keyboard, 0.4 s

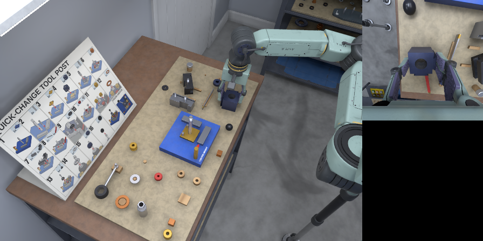R 190 844 737, 0 100 0, -94 0 33, 59. Base. Camera 906, 1 80 60, 100 -1 0

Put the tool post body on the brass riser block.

> r11 x9
